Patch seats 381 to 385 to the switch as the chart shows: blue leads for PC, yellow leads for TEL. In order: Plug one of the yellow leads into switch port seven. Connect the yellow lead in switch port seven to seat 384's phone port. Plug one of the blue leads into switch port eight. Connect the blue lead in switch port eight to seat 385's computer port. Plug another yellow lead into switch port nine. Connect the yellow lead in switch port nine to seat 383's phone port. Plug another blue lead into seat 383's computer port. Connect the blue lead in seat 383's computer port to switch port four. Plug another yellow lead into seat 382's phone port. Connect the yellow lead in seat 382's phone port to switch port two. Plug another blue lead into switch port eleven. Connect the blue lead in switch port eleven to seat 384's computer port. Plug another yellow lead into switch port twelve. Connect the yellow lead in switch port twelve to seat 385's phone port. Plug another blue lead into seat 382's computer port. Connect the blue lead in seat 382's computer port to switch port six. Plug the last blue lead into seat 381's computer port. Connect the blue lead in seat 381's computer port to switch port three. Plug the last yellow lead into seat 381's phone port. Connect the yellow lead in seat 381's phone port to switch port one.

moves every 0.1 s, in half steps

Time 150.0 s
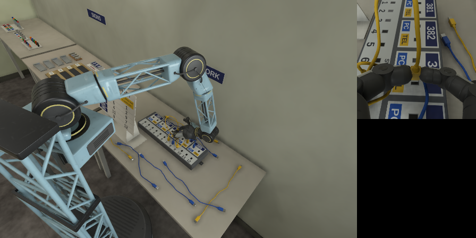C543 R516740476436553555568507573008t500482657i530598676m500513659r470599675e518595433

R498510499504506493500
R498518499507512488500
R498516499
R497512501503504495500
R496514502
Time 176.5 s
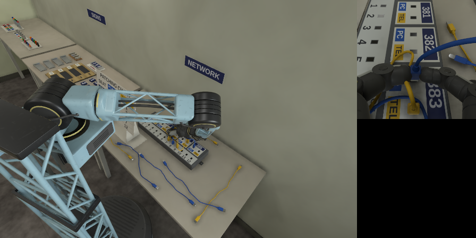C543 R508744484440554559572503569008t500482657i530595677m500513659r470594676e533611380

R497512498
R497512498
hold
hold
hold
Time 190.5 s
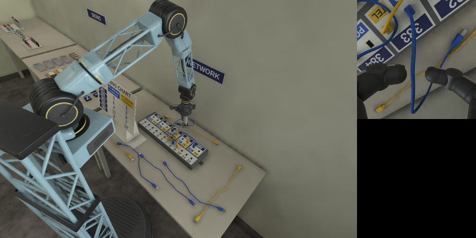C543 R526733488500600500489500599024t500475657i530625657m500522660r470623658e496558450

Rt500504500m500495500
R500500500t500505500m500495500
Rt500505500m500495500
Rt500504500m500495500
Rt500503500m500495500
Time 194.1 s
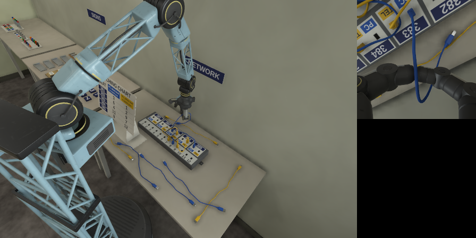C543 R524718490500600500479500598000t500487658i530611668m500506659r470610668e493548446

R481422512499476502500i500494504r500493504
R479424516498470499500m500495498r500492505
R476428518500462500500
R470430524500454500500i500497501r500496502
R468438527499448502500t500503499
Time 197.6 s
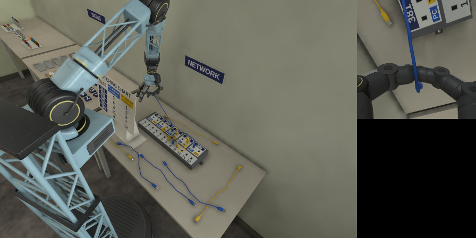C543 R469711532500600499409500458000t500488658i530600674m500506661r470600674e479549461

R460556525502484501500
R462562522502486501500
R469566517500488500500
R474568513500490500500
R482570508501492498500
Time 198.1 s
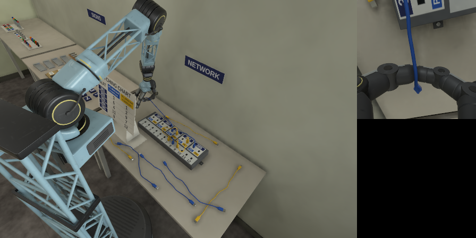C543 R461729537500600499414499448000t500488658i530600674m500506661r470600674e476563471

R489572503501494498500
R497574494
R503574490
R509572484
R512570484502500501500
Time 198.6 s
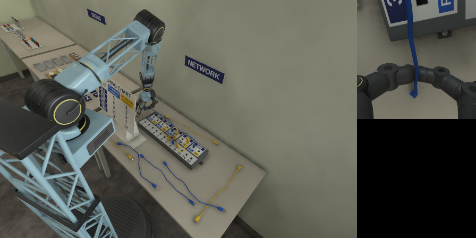C543 R461748535500600499415500447000t500488658i530600674m500506661r470600674e474577478

R515564483
R515554486
R510536492
R505522496
hold
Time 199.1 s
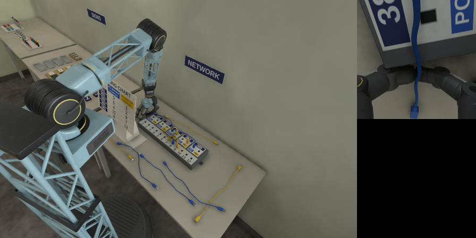C543 R464758532499600499416499446000t500488658i530601674m500506661r470601673e476587479

R502506497i500499500
hold
Rm500496497
Rt500503498i500499500m500497497r500499500
Rt500497499i500506497m500504498r500506497
Rt500489501i500512493m500513499r500512493
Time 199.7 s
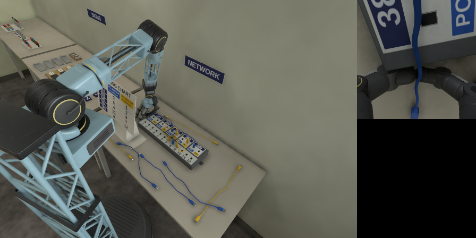C543 R464759532499600499415498447000t500487657i530605671m500509660r470605671e477588479

Rt500486501i500512493m500516500r500520486
Ri500518487m500514501r500518487
R498498499t500493500r500513490
Rt500497499r500506495
Rr500501499
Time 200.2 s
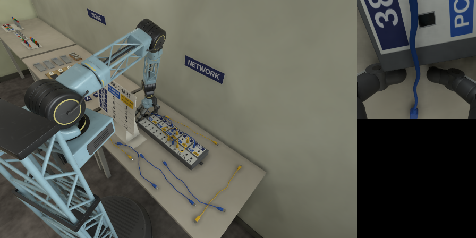C543 R464759532500600499415500447027t500474658i530623658m500524660r470625657e476587480

hold
R502500501r500502498
hold
hold
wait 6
R500476500
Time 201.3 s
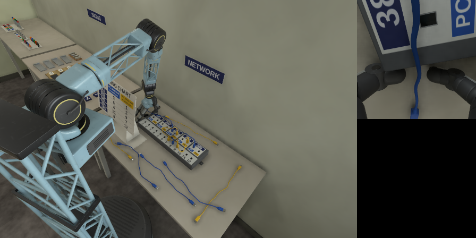C543 R464759532500600499415500447028t500474658i530624658m500524660r470623658e476587480

R497452505500498500500
R485442533504490498500
R470452563505482496500
R460462585506480494500
R456470583504486493500
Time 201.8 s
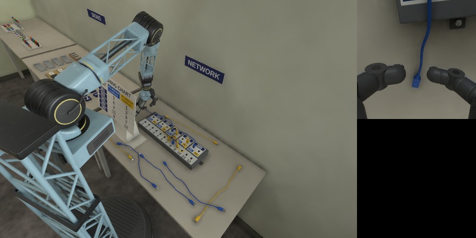C543 R459747544502600503422504438028t500474658i530624658m500524660r470623658e471580481

R462482554499508495500
R469498521494528499500
R485522498496528507500
R497534489500516512500
R501526491502506508500
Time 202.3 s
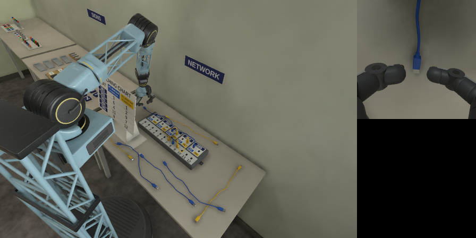C543 R452748550501600500414501449028t500474658i530624658m500524660r470623658e467585484

hold
hold
R501500498
hold
R503500499
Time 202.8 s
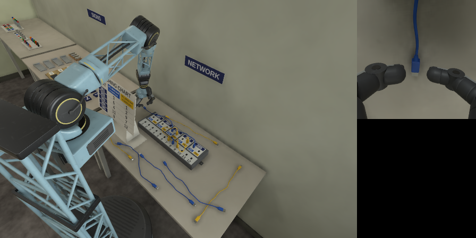C543 R452750549500600501413500450028t500474658i530624658m500524660r470623658e468586484

R501500498
R503500499
R503500499
hold
hold
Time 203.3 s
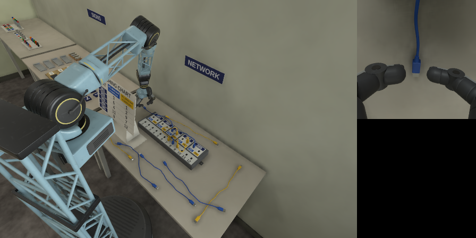C543 R453750549500600501413500450028t500474658i530624658m500524660r470623658e468586484

R498508503508502507500
R494518506515502514500
R497526505525502521500
R497528505533502526500
R498532503532502525500
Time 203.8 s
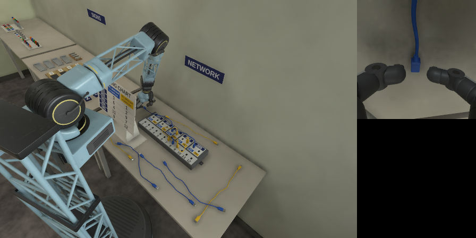C543 R451755551484597519413496451028t500474658i530624658m500524660r470623658e479590478

R499534502527502521500
R497530501516500512500
R498522499
R500510500502500501500
Ri500498501
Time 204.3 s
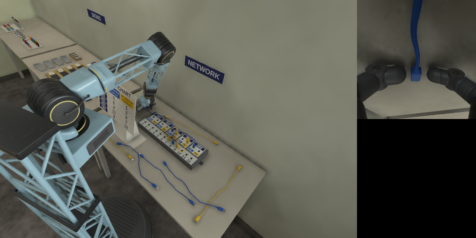C543 R451760551478593529413494451027t500474657i530624658m500524660r470623658e488599473

hold
Rt500499502i500498502
Rt500501502i500503497m500498500r500502498
R501504498t500504501i500503497m500495500
R501502498m500495500
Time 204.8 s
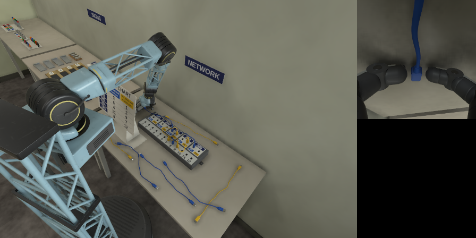C543 R451760551478593529413494451022t500476657i530622659m500522660r470623659e488599472

R498502499t500504501m500495500r500502498
Rm500495500
R498502499t500503500m500495500
Rt500503500m500495500
Rt500504500m500495500
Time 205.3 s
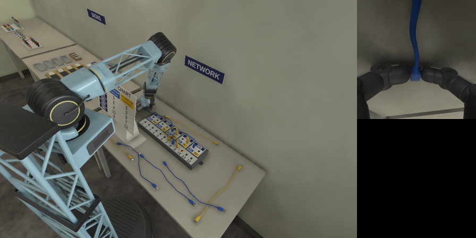C543 R451760551478593528413494451012t500480658i530621660m500515661r470622660e488599472

Rt500499500m500499499
Ri500502498r500502498
Rr500501499
R500498500t500500499i500501499m500497498
R500476500t500506497i500499500m500490495r500499500
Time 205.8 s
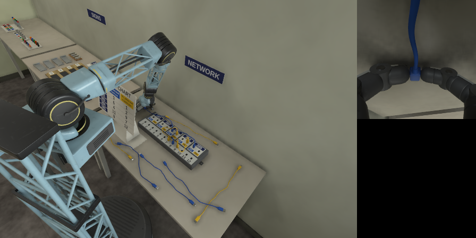C543 R451760551477593528413494451012t500479658i530620661m500515660r470620661e488599472

R503450495499500497500t500512493i500497502m500482489r500497502
R513428473485496486500i500494504m500483490r500494505e480416502
R524418451470492476500t500509496i500494504m500486493r500494504e455396513
R531412444465492468500t500510496i500497502m500484492r500496503e439388518
R537414441465494465500t500512495i500499500m500481490r500496502e432400518
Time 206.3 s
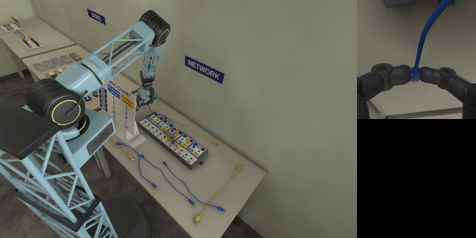C543 R456740541494599510415500448008t500481657i530606672m500513659r470611668e480577474

R545422436463496464500t500513493m500479487r500495503e434416515
R552432431462500466500t500515492m500476485e439434513
R555444426461500468500r500494504
R555454421460502470500i500505497r500494503
R557464415459502471500
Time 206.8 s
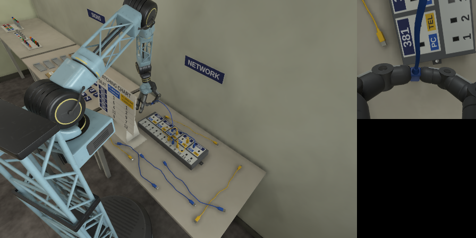C543 R471724521521595478416506446008t500482657i530604673m500513659r470602673e467560476

R558472413456502472500
R555478409455502474500r500496502
R550480406454502476500
R543480402452498475500r500495502
R531484400452494472500
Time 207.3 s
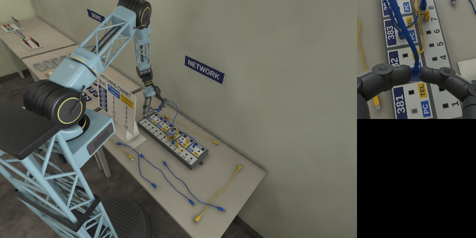C543 R484718496540573445417503444008t500482657i530607671m500513659r470596676e460563481

R507506400456484472500e446552545
R489532408464478474500e440564548
R478550439477482484500e452568542
R477552475
R486534496
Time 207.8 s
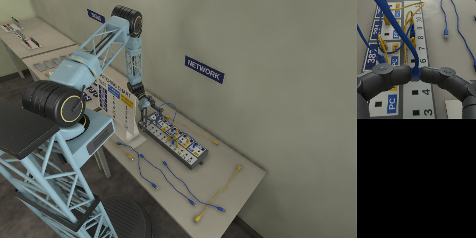C543 R481726481556554438425501434008t500482657i530607671m500513659r470595676e448577491

R496514500t500511494m500481489r500498501
Rt500508496i500498501m500486492r500495502
R498500499t500506498m500489495r500496502
Ri500499500r500499501
Rt500506497i500503498r500501499
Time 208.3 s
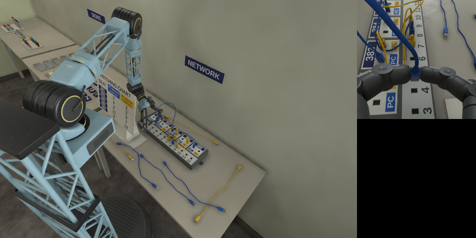C543 R481727481556554438425501434009t500481658i530601674m500513660r470592678e448578492

hold
R498500499
R500500500
Ri500505497m500489494r500502500
hold
hold
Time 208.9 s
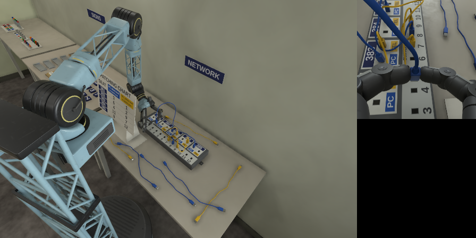C543 R481727481556554438425501434009t500481657i530606672m500513660r470595676e448578492

Ri500501499r500498500
Ri500504497r500499499
Ri500503498r500499499
Ri500499500r500497500
Rr500494501
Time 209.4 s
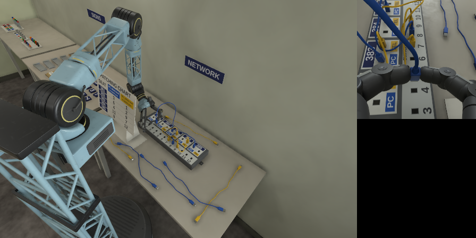C543 R481727481556554438425501434009t500481657i530609669m500513660r470592676e448578492

Ri500498501r500494502
Ri500495502r500494501
hold
hold
R501508498
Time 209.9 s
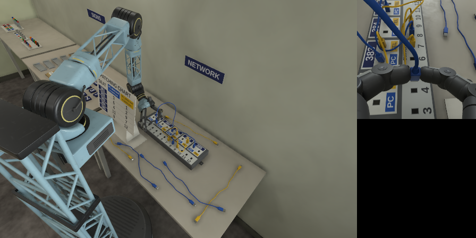C543 R481727481556554438425501434009t500481657i530602673m500513660r470584678e448578492

R501516498
R500528500
R500534500501500498500
R500538500
R500536500
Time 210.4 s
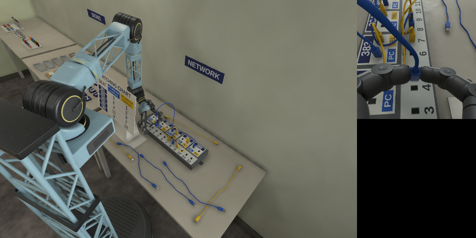C543 R481734481557554437425502434009t500481657i530601673m500513660r470584678e447585493

R500530500
R500522500
R498512499
hold
hold
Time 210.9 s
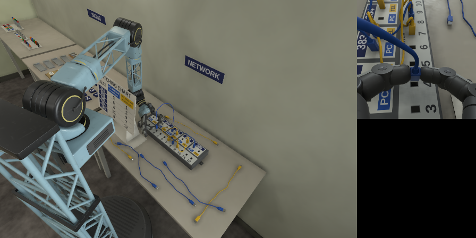C543 R481739480557554438425502434009t500481657i530601673m500513660r470584678e447590494

hold
R499508502501496505500
R497516501501496510500
R498516499
R501510498501498503500
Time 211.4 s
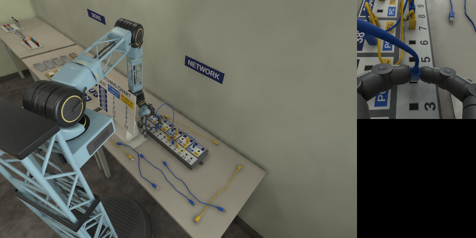C543 R480742481556556439426499432009t500481657i530601673m500513660r470584678e448591494

R500508500
R501508498
R501508498
R501508498
hold
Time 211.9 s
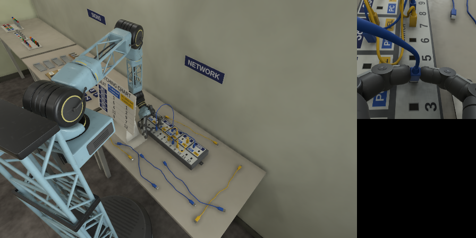C543 R480744480556557440427499432009t500481657i530601673m500513660r470584678e448592494

hold
hold
R501506498
R501512498
R501516498
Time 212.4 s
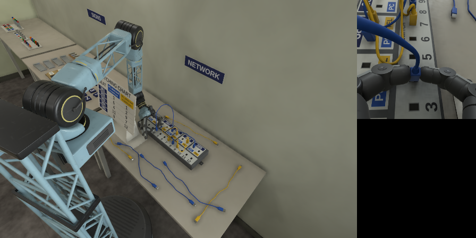C543 R481745480556557440427499432009t500481657i530601673m500513660r470584678e448593494

R501516498
R502516497
R502514497
hold
hold
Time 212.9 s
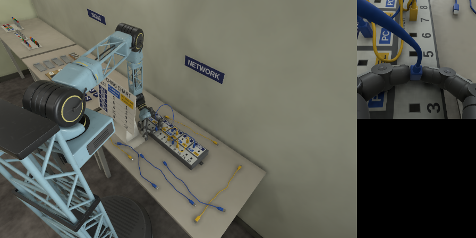C543 R481748480556557440427499432009t500481657i530601673m500513660r470584678e448596495

hold
R497500501
R496500502
R496498502
R497494501
Re506494497
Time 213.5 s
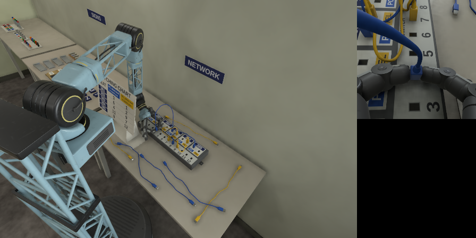C543 R481748480556557440427499432009t500481657i530601673m500513660r470584678e448596495

R497496501
hold
hold
R497500501
R497504501
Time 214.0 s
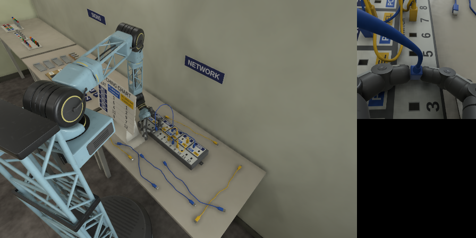C543 R481748480556557440427499432009t500481657i530601673m500513660r470584678e449596494

hold
hold
Rt500503508i500493503m500511504r500494501
Rt500507508m500512506
Ri500493503m500513505r500494500
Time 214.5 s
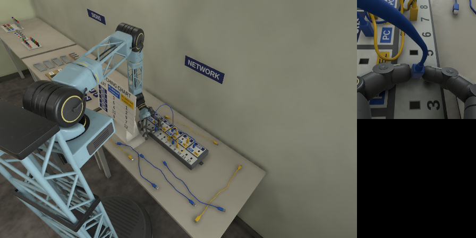C543 R480748481556557440427500432014t500483661i530597675m500519663r470580678e448596494

R501506494i500494502m500509504r500495500
Ri500495501m500503504r500495500
Ri500496501m500500503r500496500
Ri500496501m500499503
Ri500495501m500498503
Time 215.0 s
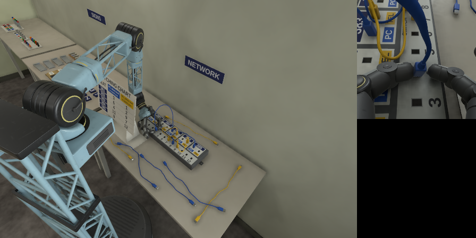C543 R480747482556557440427500432017t500486665i530590677m500526668r470573678e448596494

Rm500497503
Ri500495500m500498503
Ri500495500m500501503
Ri500495500m500505504
Ri500494500m500508504
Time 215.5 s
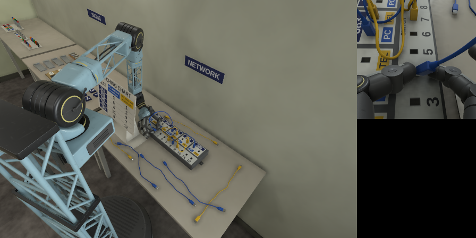C543 R480747482556557440427499432013t500488664i530581678m500524670r470573678e448595494

R506510490i500494500m500512504
R506506490i500494500m500514504
R506502490i500495500m500514503
R502500492i500497500m500514503
R500500496m500510502
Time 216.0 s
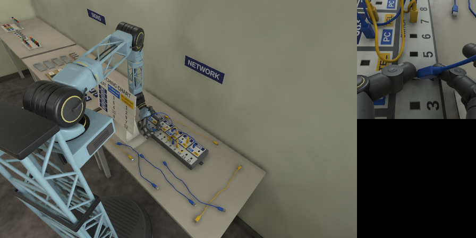C543 R481747481556557439427499432023t500487665i530573678m500533672r470573678e449595494

R499500497m500503501
Rm500494499
Rm500491498
Rm500493498
R500492500m500496499
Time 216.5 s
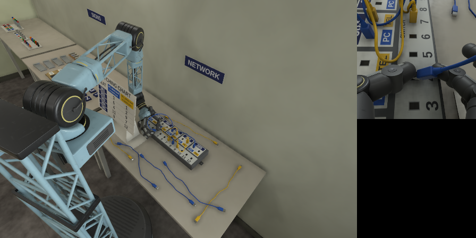C543 R480746481556557440427499432020t500487666i530573678m500530671r470573678e449595494

R498474503m500497499
R495460509m500496499
R493460512
R493472512
R497488505
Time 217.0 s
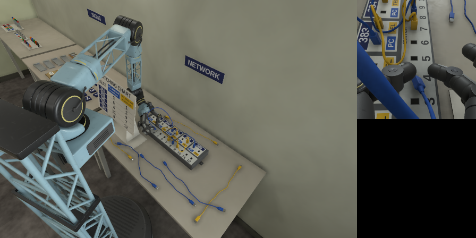C543 R479739483556557440427499432015t500487665i530573678m500526670r470573678e448588494

hold
hold
hold
Rt500505503m500493502
Rt500513499m500486495
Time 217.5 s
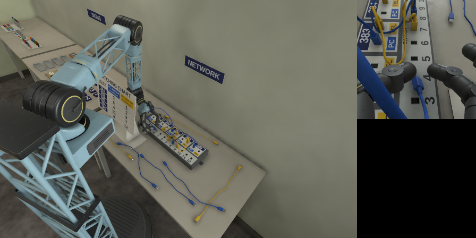C543 R479738483556557440427499432014t500488666i530573678m500525671r470573678e447587494

Rt500514497
Rt500516494m500487494
Rt500516492m500487493
Rt500516492
Rt500516492m500487493
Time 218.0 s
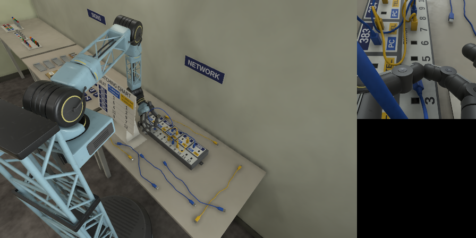C543 R479738483556557440427499432000t500500665i530573678m500517668r470573678e447588494

Rm500487494
Rt500513493m500487494
Rm500487494
hold
Rm500487494
hold
R500504500
R500508500
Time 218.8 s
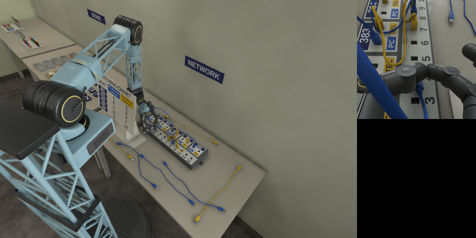C543 R479739483556557440427499432000t500504666i530573678m500521668r470573678e447588494

R500512500
R501514498m500487494
R501516498
R501514498
hold
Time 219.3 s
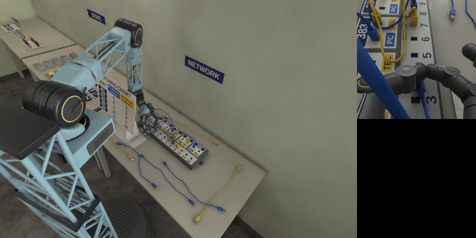C543 R479742483556557439427499432000t500504665i530573678m500521668r470573678e447591494

R502502501
hold
R500500500
hold
hold
